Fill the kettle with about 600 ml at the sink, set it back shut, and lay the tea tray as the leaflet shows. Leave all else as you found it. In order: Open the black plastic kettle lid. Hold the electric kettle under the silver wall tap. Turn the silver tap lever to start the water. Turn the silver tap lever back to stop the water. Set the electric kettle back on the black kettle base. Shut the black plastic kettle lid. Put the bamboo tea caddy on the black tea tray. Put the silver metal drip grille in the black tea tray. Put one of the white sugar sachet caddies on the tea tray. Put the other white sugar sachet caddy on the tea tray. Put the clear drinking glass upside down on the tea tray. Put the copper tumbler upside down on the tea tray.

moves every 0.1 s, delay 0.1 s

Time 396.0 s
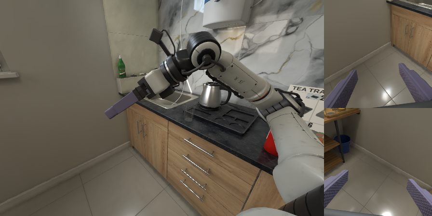C524 R470539338422558526531500595128e586538331 L393539269483557580598500521090e383555168 E458524

B508500500
B518500500
B527500500
B536500500
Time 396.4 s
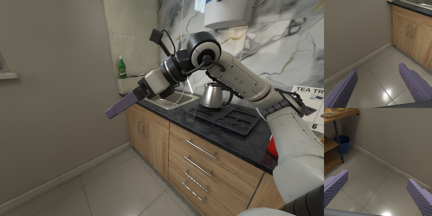C524 R470539338422557526531500595128e587538329 L393539269483557580598500521090e384555166 E458524

B543500500
B550500500
B556500500
B561500500
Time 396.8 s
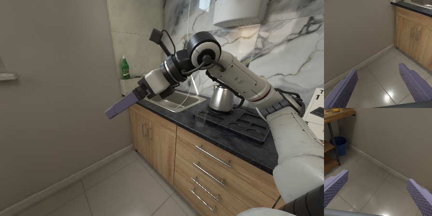C524 R470539338422557526531500595128e586538331 L393539269483557580598500521090e383555168 E458524

B564500500
B567500500
B568500500
B568500501
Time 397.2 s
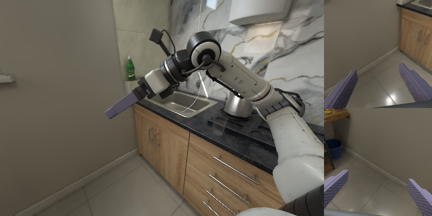C524 R470539338422558526531500595128e586538331 L393539269483557580598500521090e383555167 E458524

B567500501
B564500500
B560500500
B555500500
